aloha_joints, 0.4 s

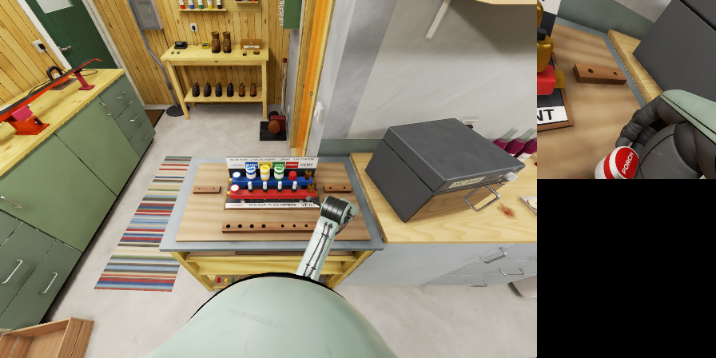R joints 22 7 117 -12 -89 17, 547 -217 948, 0 0 -100, 74 -68 0, 36, tips 20 27 148, 31 81 150, 8 82 150, -13 49 75. Torso joints 703. Base. Head 7 49. Camera 108 9 1680, 65 8 -75, 12 -99 0
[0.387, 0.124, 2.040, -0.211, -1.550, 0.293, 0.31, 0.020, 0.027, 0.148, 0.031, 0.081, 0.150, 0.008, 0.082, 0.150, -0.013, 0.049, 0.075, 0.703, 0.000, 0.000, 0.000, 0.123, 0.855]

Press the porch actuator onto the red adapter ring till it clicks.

[0.292, 0.235, 2.063, -0.267, -1.698, 0.333, 0.18, 0.022, 0.050, 0.142, 0.029, 0.069, 0.147, 0.008, 0.072, 0.146, -0.013, 0.050, 0.070, 0.703, 0.000, 0.000, 0.000, 0.121, 0.855]
